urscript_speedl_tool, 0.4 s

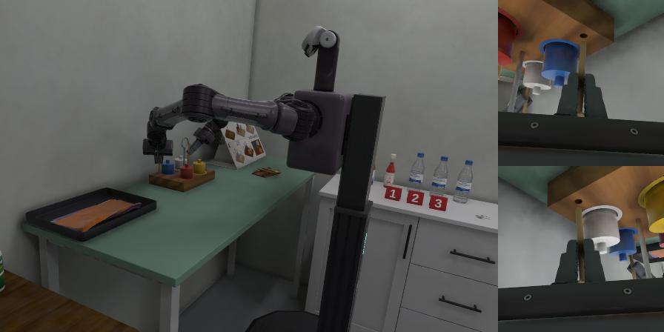R -241 380 1660, -59 71 -38, 55 0 -84, 7. L -335 380 1459, -10 71 70, -99 1 -15, 7. Base. Camera 489, 2 25 97, 100 -8 0

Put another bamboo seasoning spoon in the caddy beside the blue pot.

speedl(in_tool([0.008, 0.003, 0.009, 0.00, 0.00, 0.00]), a=5) # right
rq_move(255) # right
speedl(in_tool([0.000, 0.000, 0.000, 0.00, 0.00, 0.00]), a=5) # left
rq_move(255) # left
set_base([0.000, 0.000, 0.000])
